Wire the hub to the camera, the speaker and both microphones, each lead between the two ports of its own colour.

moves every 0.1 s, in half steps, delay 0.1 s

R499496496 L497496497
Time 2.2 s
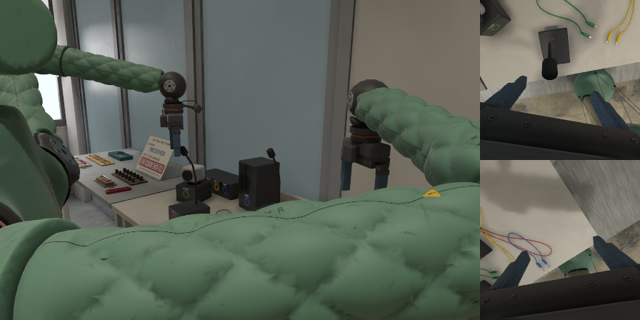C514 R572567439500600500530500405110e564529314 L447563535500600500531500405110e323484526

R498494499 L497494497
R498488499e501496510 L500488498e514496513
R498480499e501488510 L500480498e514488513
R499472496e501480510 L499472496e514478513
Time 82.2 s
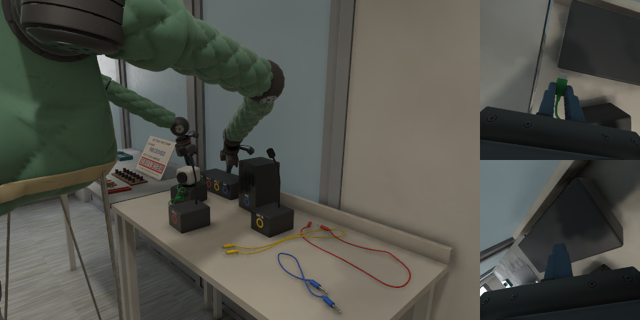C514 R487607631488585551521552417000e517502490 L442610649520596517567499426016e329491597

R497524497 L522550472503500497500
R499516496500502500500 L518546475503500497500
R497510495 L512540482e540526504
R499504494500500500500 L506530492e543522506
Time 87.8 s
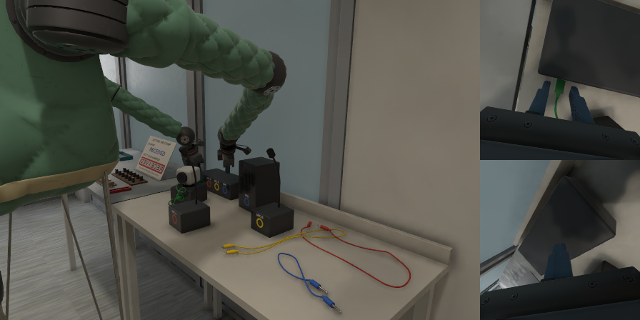C514 R485605627497587550508550414000e518496491 L450617647522595520568500427034e337496599

R494474437491554496500e505520495 L534402520
R499478430488558495500 L550396525499498502500
R499480424487560497500 L564392515499496502494
R502478419487560499500 L569392497499496502500e559474514
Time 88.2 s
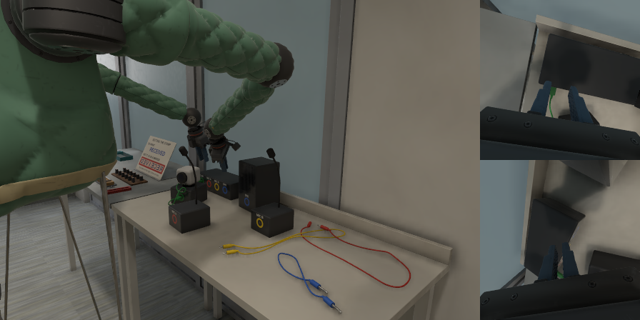C514 R484599613519590540475544414010e523492489 L459596651521596520568500427025e337489600

R504480410487560499509 L574400475499496504496
R507476405485560500500 L578408458499494504500
R506478402486558502512 L581422438500492506495
R505480400486558503500 L582436426498488507500e587486509
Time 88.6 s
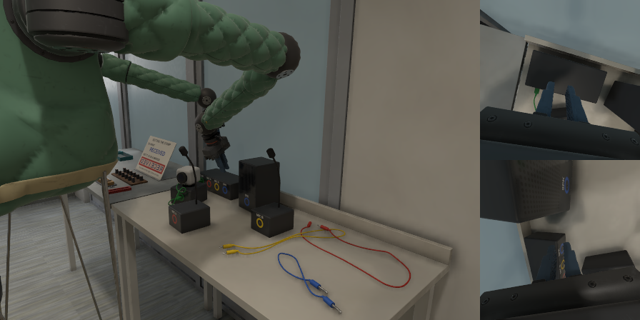C514 R486595595533592520439537430017e527485487 L475575646518596520571501430016e347483602

R507484397487560505504 L584450417496484509495e601488507
R503484398487560505500 L580464408493480512500e606492504
R502488401487560507503 L574478401491476513497e607502500
R499488399487560507500 L570484395489472515500e616502495
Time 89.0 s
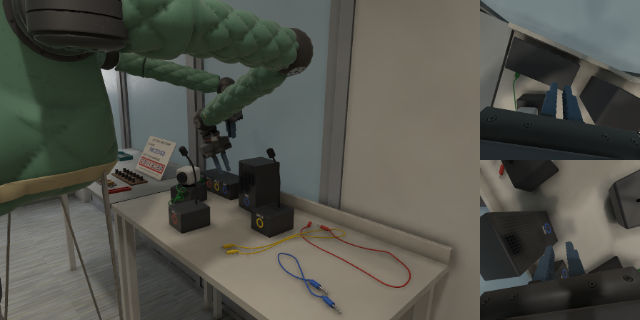C514 R487591574534594498413530460024e533483482 L493566627508598517580504440006e364478604

R499496397488560509504 L564496387486466518494e621512490
R499500397490560511500 L561502381484462518500e616516485
R499508399491560513500 L558502378482460517500e609520481
R499518399491560513500 L551502378482460517500e604526478
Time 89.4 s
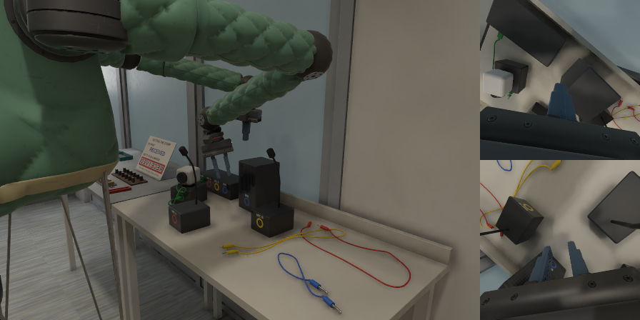C514 R487591552522595479403522500028e543486472 L507566603492599507592510462000e386478602

R500526403493560512500 L548508379481462515500e595532476
R502536402495560514500 L548520379481462513500e588542474
R505538406497558513500 L543536384480464511500e578552472
R506548408499560513500 L536558388480464509500e565568471
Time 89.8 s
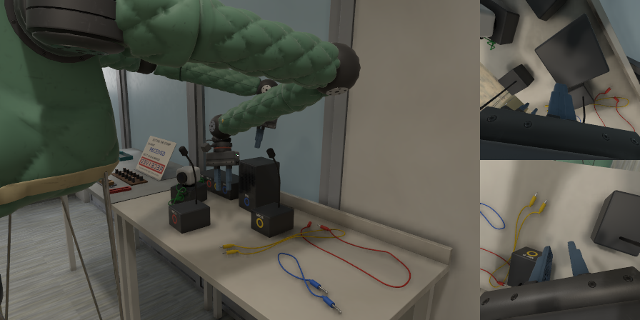C514 R488597532501595470410514542028e555494457 L519569578482598489598517488000e404483598

R506552412502560514500 L530578398481466507500e556578469
R508554418502558514500 L525590411483470504500e548578469
R508552426501556512500 L518594423484474504500e540580469
R509552432503554512500 L512596435488476503500e533580469
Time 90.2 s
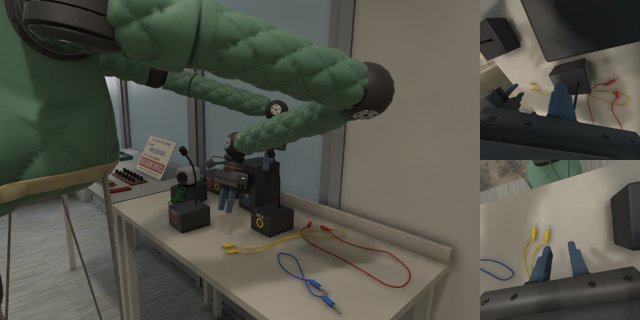C514 R490609514479595475436506577028e566505434 L525587557482594471597522509000e414496593

R509542444504546509500 L508586449490480502500e528570470
R506532457504536507500 L505568462492486500500e522560474
R502518477503522503500 L504540476496492499500e522538480
R500506492 L500514492
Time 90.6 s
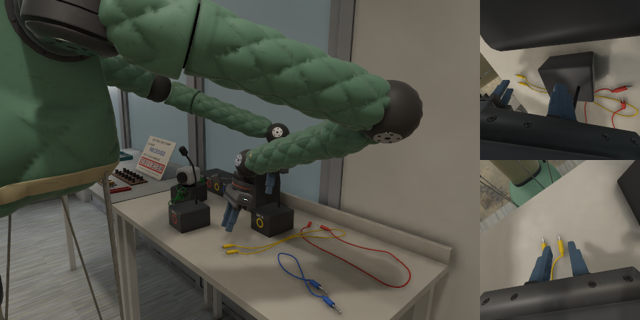C514 R492618503467593487464501593028e572515413 L527605546484591462595525521000e418510588

hold
R498498500
hold
hold
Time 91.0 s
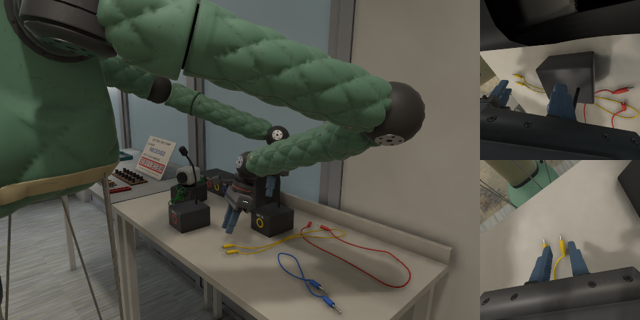C514 R492618503467593487465501594028e572515412 L527606546485591462595524521000e418511588

hold
R498498499
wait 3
R500518500502500501500 L498498499
R500538500
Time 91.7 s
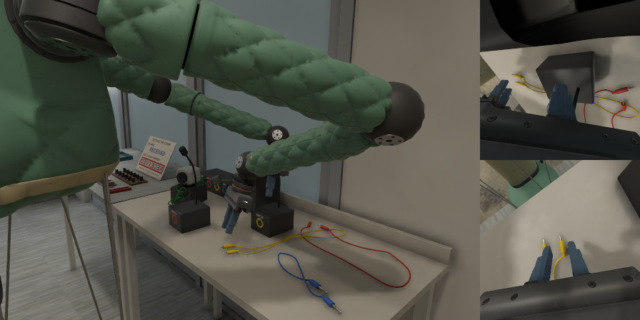C514 R492619503467593487465500594028e571515413 L527605546485591462595524521000e418511588

R500548498e486528512
R502544500500502500500
R500538498
R500530498
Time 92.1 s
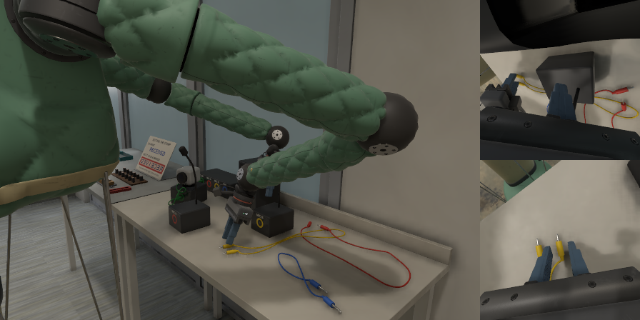C514 R492630503466593488465500594028e569521413 L527606546485591462595524521000e418511588

R500514498 L498496499
R500506498
hold
hold
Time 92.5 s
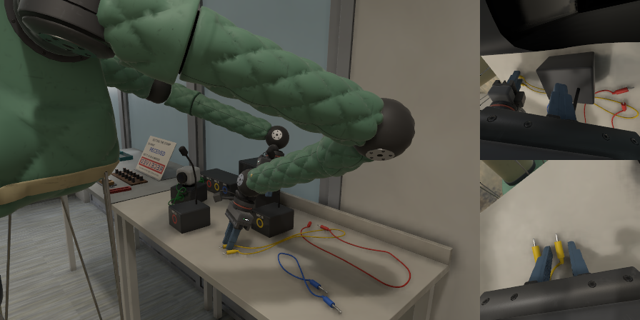C514 R492632503466593488465500594028e568522413 L527606546485591462595524521000e418510588

R498498499502500500472
hold
hold
hold
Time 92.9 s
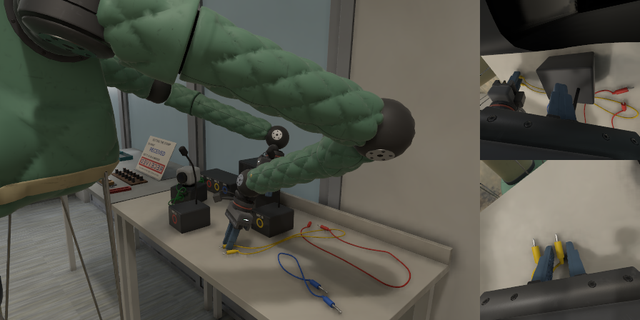C514 R492632503466593488465499594013e568523413 L527606546485591462595524521000e418510588

hold
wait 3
R500468498500496500500
R501442498500486500500
R506448499500466498500
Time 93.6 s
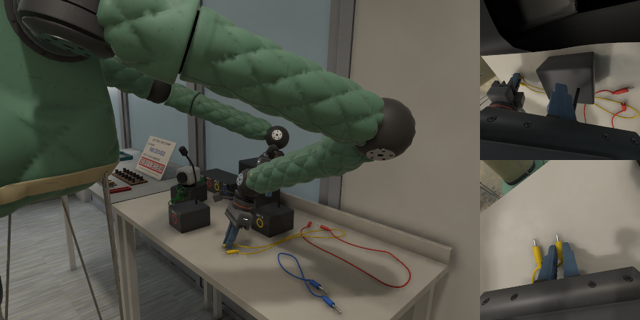C514 R492630503466593488464499593010e569521413 L527606546485591462595524521000e418511588

R511472501500448498500
R513484503500438500500e490478556
R515484502500438500500
R515482502500436498500
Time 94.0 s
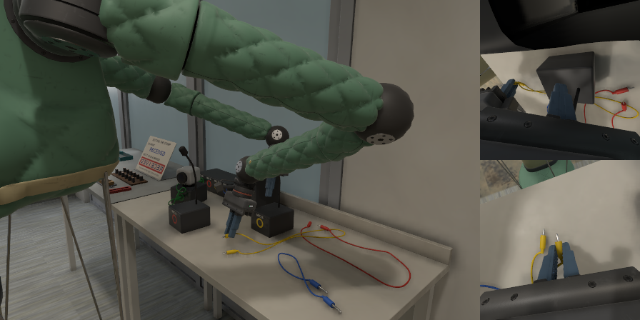C514 R495623503472593478435499576010e569515420 L527606546485591462595524521000e418511588

R517484502500436498500
R517484504500436500500
R518484506500438500500
R517484504500438500500
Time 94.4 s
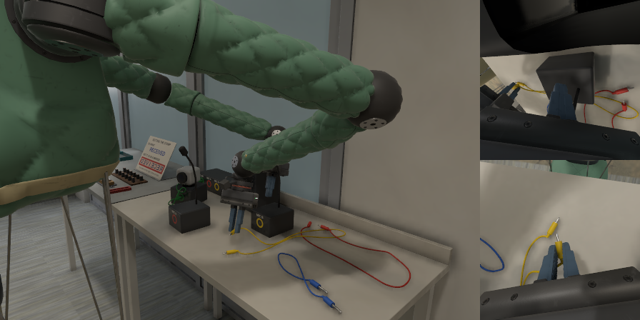C514 R498620504486593467407499537010e567509429 L527606546485591462595524521000e418511588

R520484505501436498500e488470542
R520484505501438498500e489466540
R518484508500436500500
R518484508500438500500
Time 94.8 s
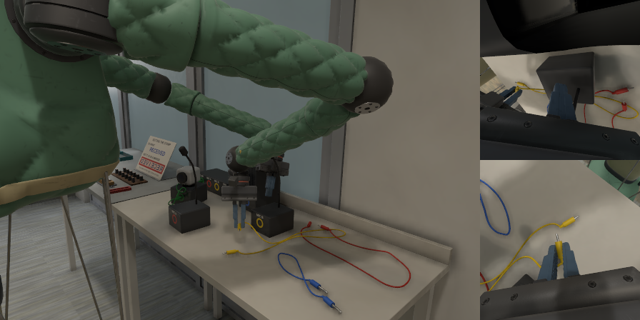C514 R503617506504594465401500490010e566502437 L527606547485591462595524521000e418510588

R518482508500436500500
R518484508500436500500
R518484508502438500500
R517484510502438500500
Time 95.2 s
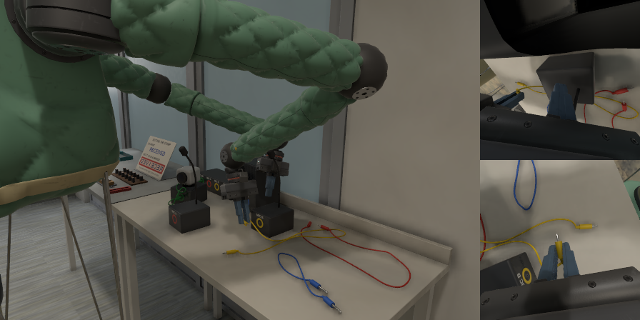C514 R507614508519594470416499446010e564495442 L527606547485591462595524521000e418510588

R517484510500438498500e494468518
R517484510500438498500e496464516
R515484511500438500500e498468509
R513486511500438500500e501470504
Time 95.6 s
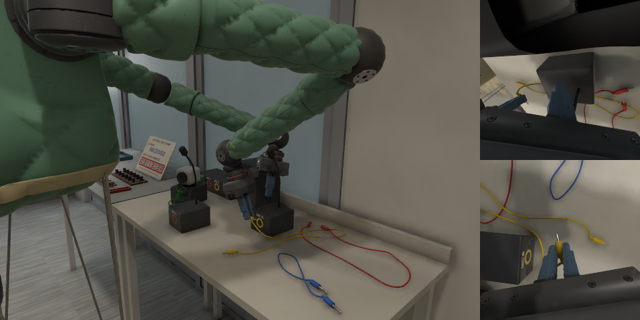C514 R511611511532593484455500411010e564484446 L527606547485591462595524521000e418510588

R516486513502436500500e503474497
R513488511500438502500e514504474
R513488511500438500500e517506469
R511494510502438500500e518514465
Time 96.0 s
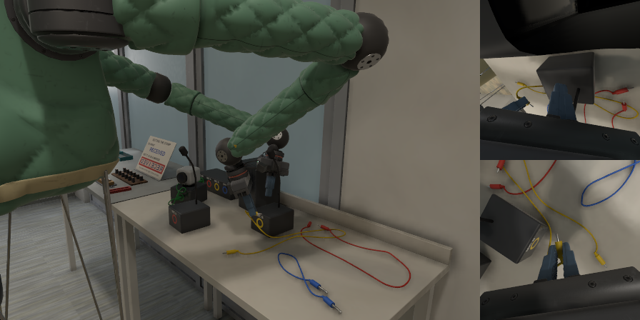C514 R514609515535594499496500400010e565481443 L527605547485591462595524521000e418510588

R511492512502438500500e519510462
R511498510500438500500e516506467
R507500511500442500500e517520461
R506502509500454500500e514522466
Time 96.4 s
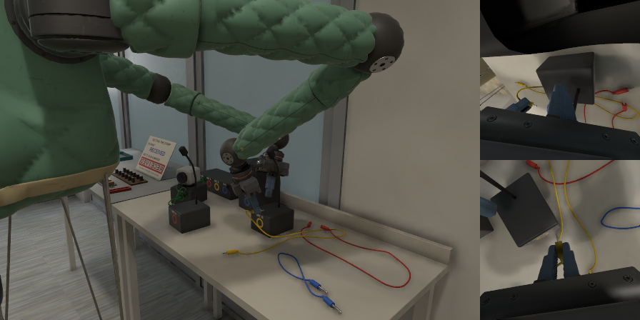C514 R516608517532594515542500409010e569482436 L527606546485591462595524521000e418511588

R505504503502468500500e506508484
R500500502502484500500
hold
hold
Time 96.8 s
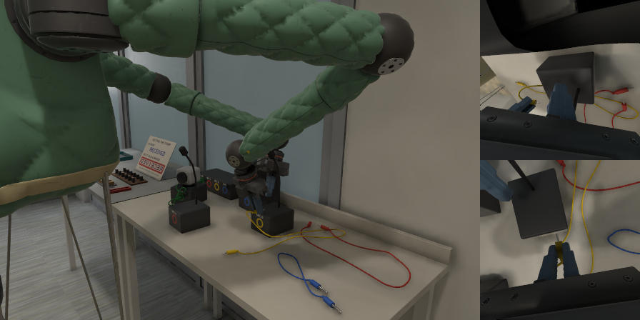C514 R518609519527593524564501423010e571483431 L527605546485591462595524521000e418510588

hold
R489520507498500500500 L500510498500498500500
R479540516 L501524498
R476550519 L501530498
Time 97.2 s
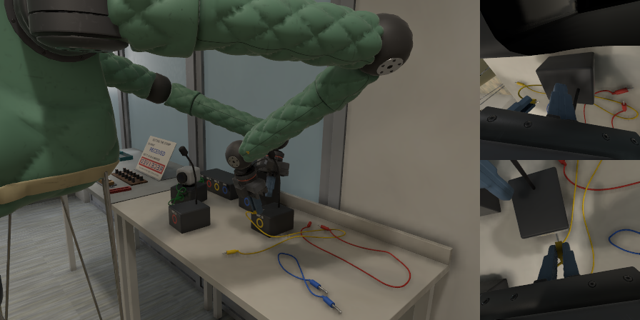C514 R517611520527594523564500423010e571484433 L527606546485591462595524521000e418511588

R482548519 L501524498
R488542511 L501516498
R497532505 L499508496
R500516500 L499502496
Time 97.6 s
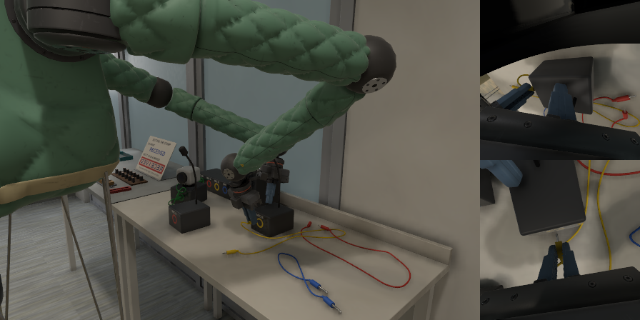C514 R513622524527594522564500423010e567493438 L527613547485591461594525521000e419515586

L499502496
R499498496 L499504496
L499508496
L499516496
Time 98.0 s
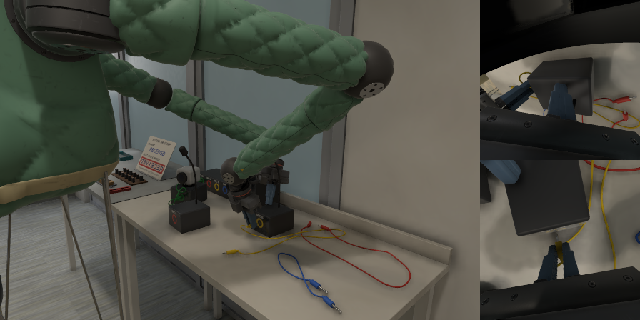C514 R513624524527594523564500423010e566495439 L527613547485591462595524522000e419515586

L497522497
hold
L497524497
hold
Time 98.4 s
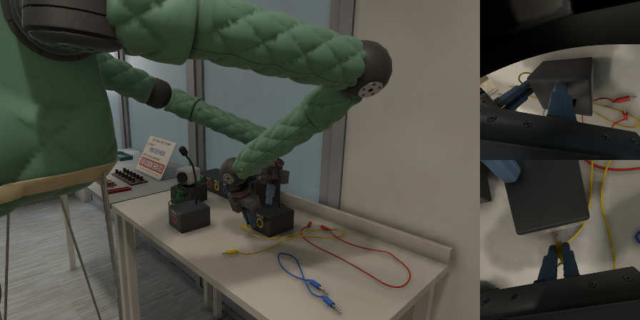C514 R513624524527594523564500423010e566495439 L527613547486591462595524521000e419516586

hold
L497524495500498500500
hold
hold
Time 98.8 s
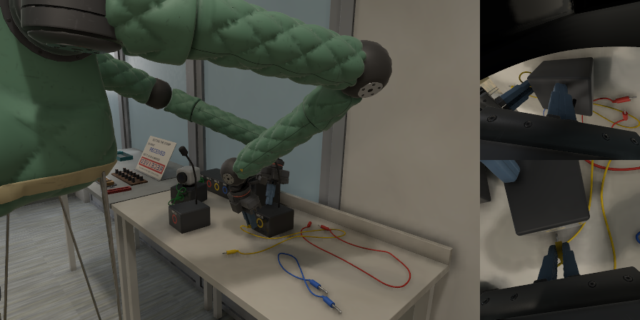C514 R513624524527594523564500423010e566495439 L527613547485591461594525522000e419516586

R501496498
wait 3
R502498500
hold
R502496501500498500500
R505496503
